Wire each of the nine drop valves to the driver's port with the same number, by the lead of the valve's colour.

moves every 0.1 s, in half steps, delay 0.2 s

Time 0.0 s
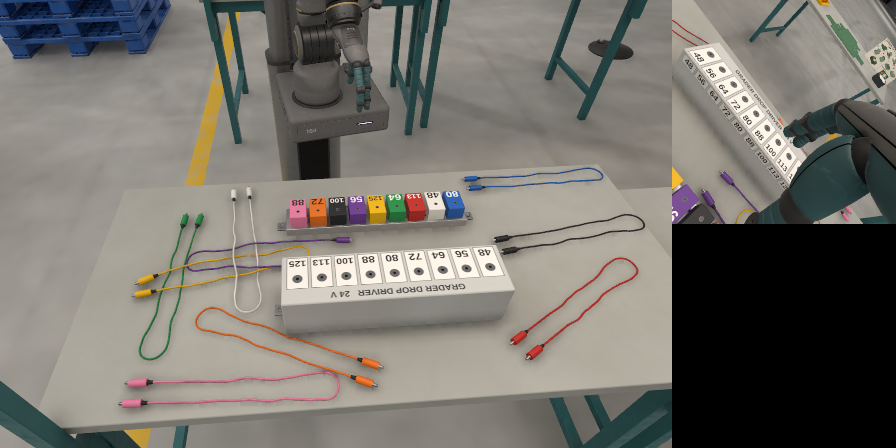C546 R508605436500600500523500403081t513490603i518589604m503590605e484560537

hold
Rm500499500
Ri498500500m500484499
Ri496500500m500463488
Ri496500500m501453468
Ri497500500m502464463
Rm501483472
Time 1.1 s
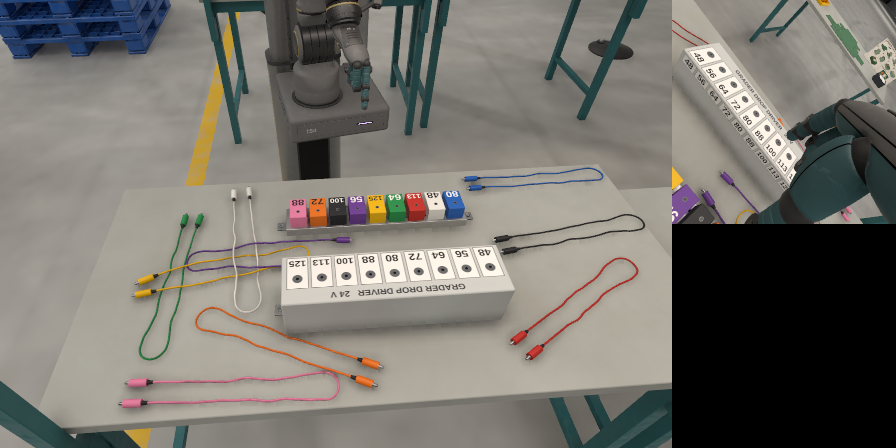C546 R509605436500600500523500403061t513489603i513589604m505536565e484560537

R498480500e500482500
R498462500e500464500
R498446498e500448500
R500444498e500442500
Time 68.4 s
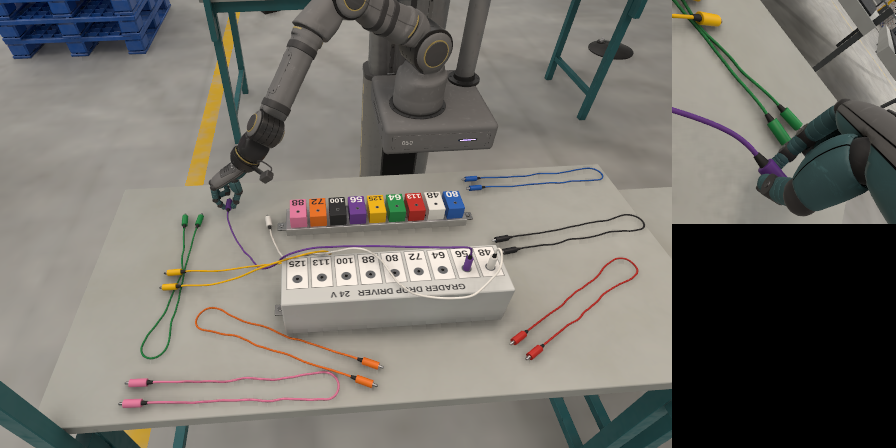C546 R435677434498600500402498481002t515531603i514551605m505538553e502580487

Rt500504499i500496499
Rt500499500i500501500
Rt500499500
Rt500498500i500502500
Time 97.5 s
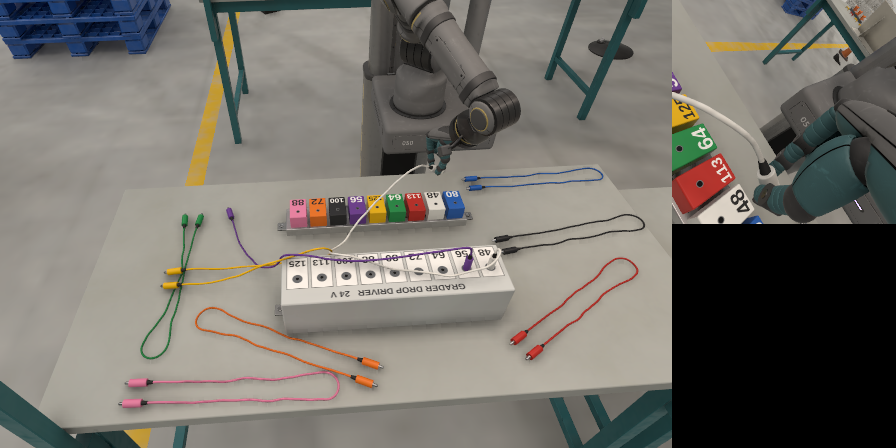C546 R551646430492600499459498591006t513523604i514545606m506538553e532568469

R510538503477482541500
R508538503475482538500
R506540502475482536500
R504544504482486529500
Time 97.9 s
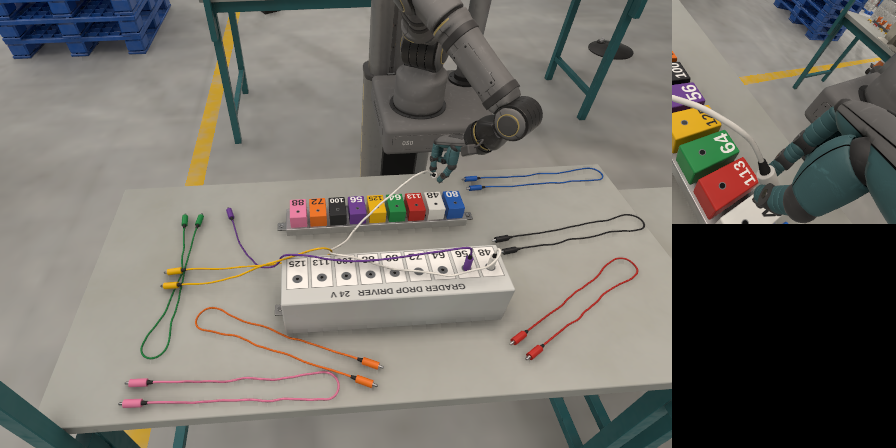C546 R552652430472595486451499587006t513523604i514545606m506538553e538569466

R502548502487490519500
R502538502
R500522500
hold
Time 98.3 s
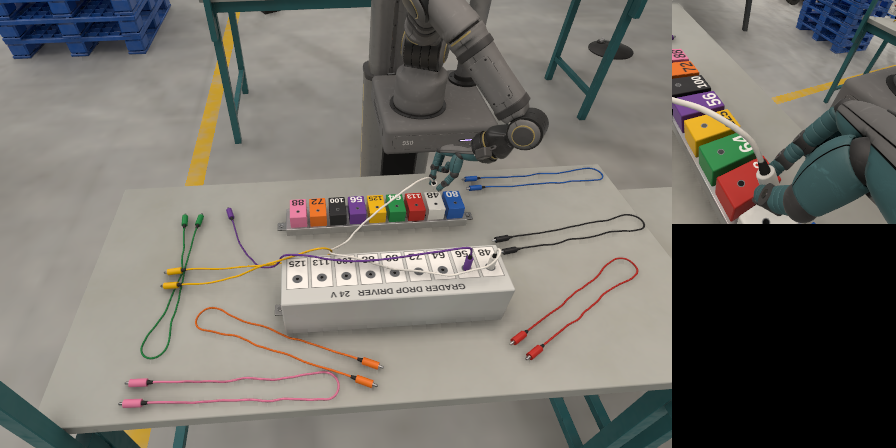C546 R552658430459588474445499583006t513523604i514545606m506538553e542571462

R498502500500500502500
Re494506496
hold
hold
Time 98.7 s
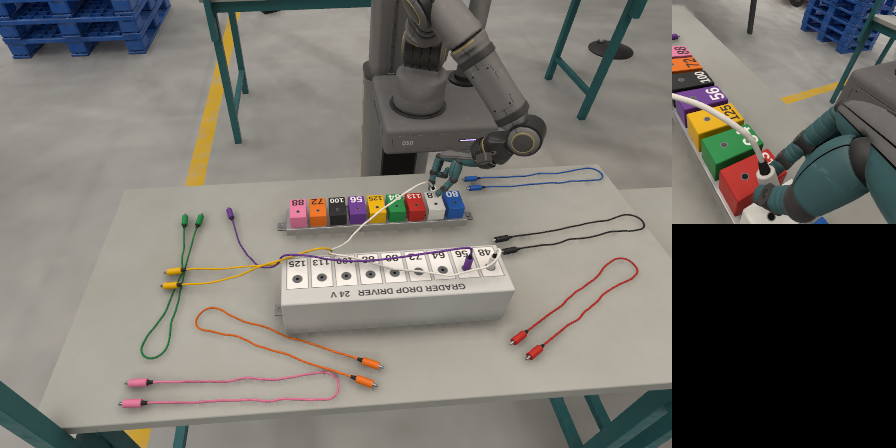C546 R552660430458587473444499583006t513523604i514545606m506538553e542572462

hold
R498504500
R498508500
R496512498
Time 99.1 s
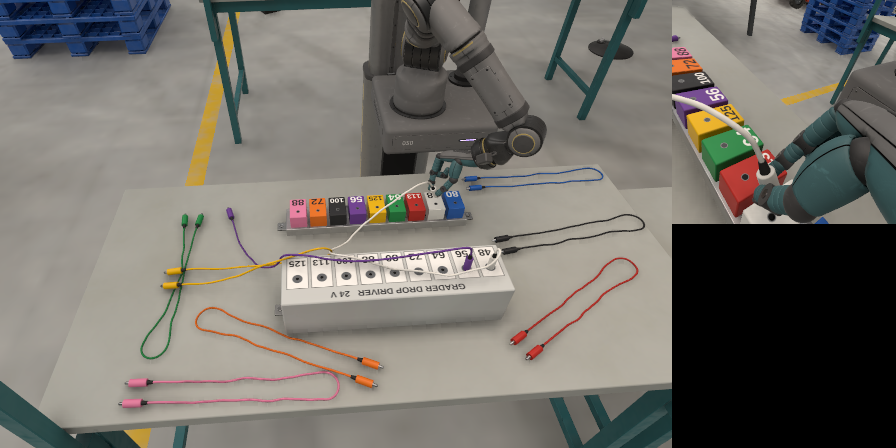C546 R552660430458587473444499583006t513523604i514545606m506538553e541573461

R496514498t499508498i502491496
R496518498
R498524500
R500522500
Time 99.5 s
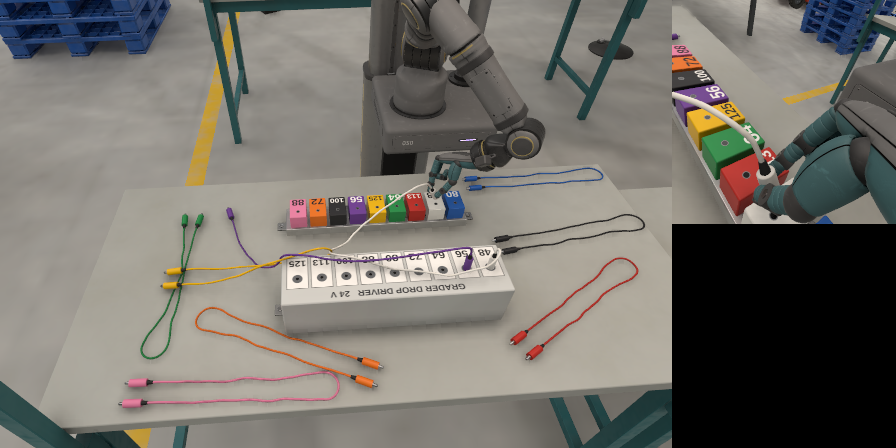C546 R552662430458587473444499583006t512523604i514545605m506538553e541574460

R500518500
Rt503509498i501492497
hold
hold
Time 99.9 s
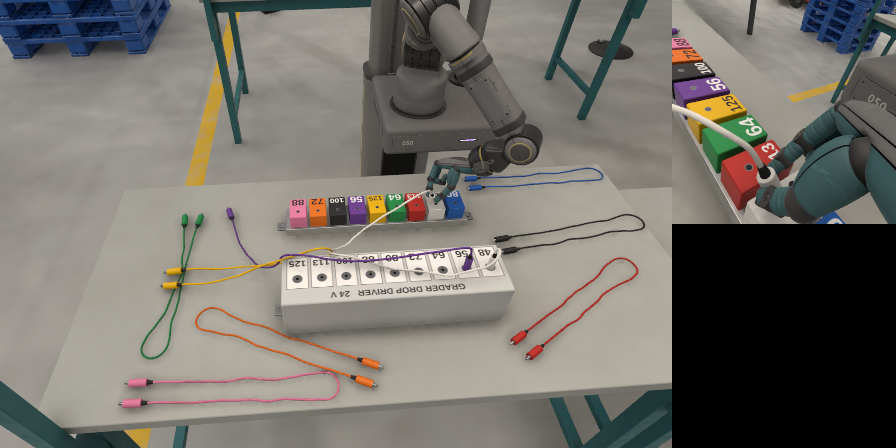C546 R552665430458587473444499583006t511523604i515544605m506538553e542575459

hold
R500494500
R500490500
R500490500
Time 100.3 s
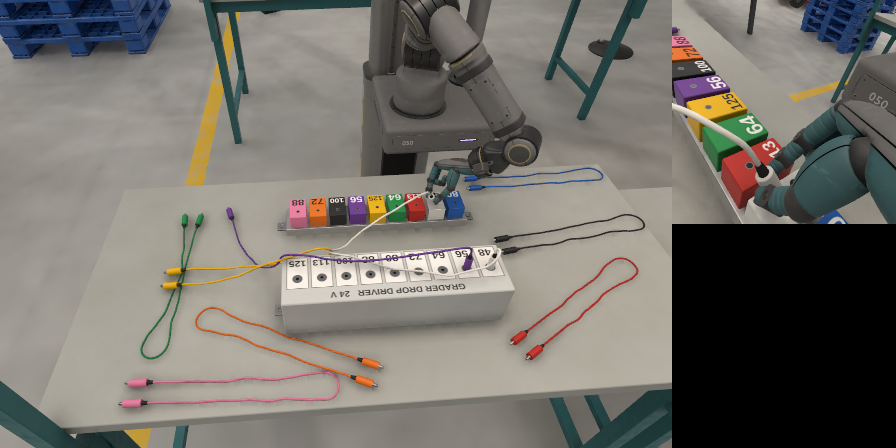C546 R552666430458587473444499583006t512523604i515545605m506538553e542576459

R498492500
hold
hold
hold
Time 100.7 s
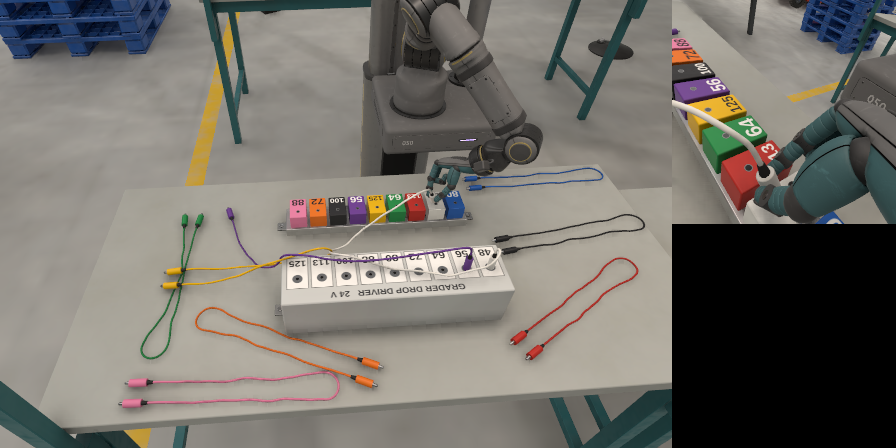C546 R552664430458587473444499583006t512523604i515545605m506538553e542575459

R502500496
R504502494
R504504494
R502506496
R500508498
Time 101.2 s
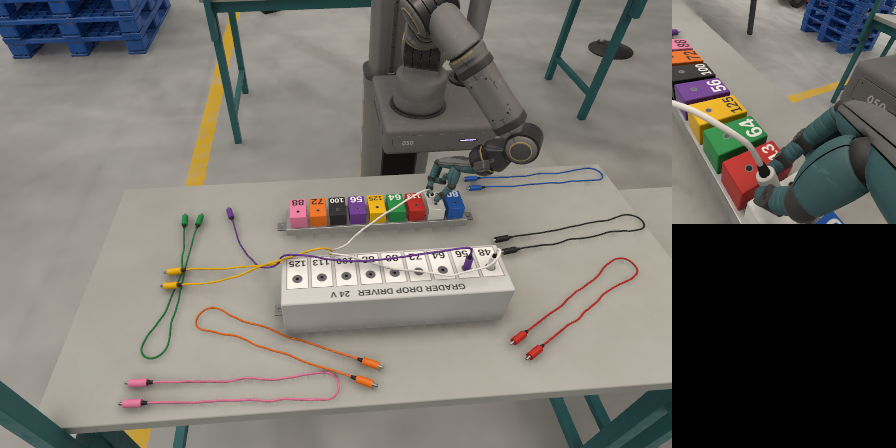C546 R552664430458587473444499583006t512523604i515545605m506538553e542575459

R498508498
Rt503509498
hold
hold
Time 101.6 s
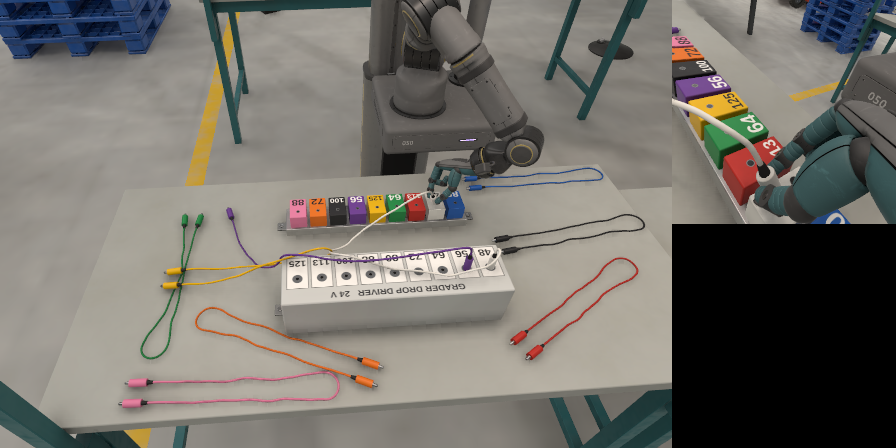C546 R552666429458587473444499583006t512523604i515545605m506538553e542576458

R500500500
hold
hold
R500500502502500496500
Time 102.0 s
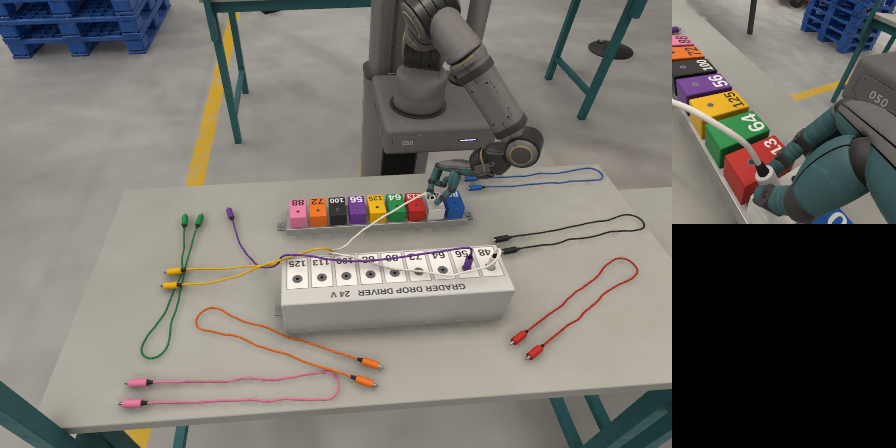C546 R552666429458587473444499583006t513523604i515545605m506538553e542576458

R502502502504500494500
R506500506509500485500
R507496509514500477500
R511494513518500473500
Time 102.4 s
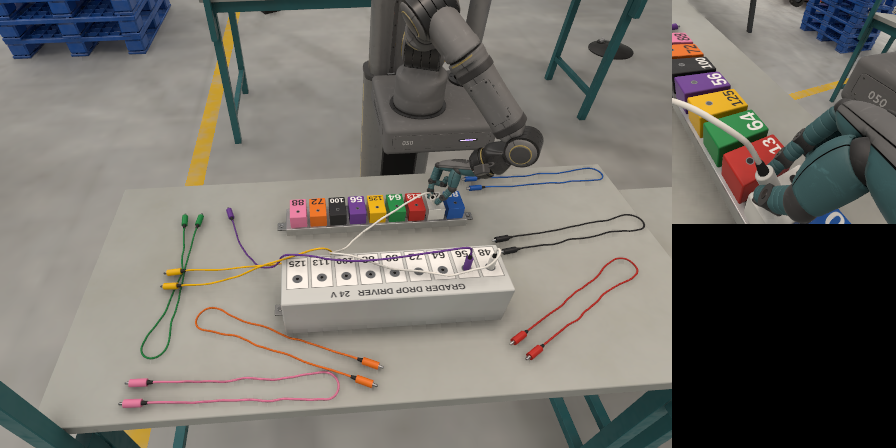C546 R553666430460588475444499583006t513523604i515545605m506538553e541576458

R513496513518500473500t501511498i501490497
R515498511516500477500t501513497i501488496
R511500509511500483500t500514496i502486494
Rt499515496i503484493
